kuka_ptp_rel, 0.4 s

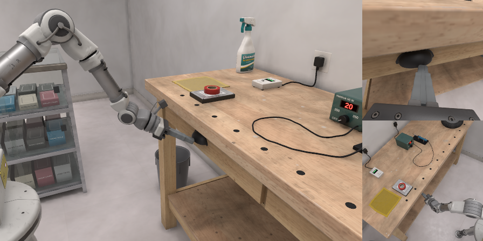R joints -25 50 -13 105 -132 36 -14, 679 44 41, 82 -31 -48, -35 -94 0, 0. Torso joints 144. Camera 251 -761 521, 40 82 -40, 90 -44 0

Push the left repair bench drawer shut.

PTP_REL {A1 -0.14, A2 -6.45, A3 1.16, A4 11.12, A5 -4.23, A6 4.76, A7 4.09}
GRIP(29.7)
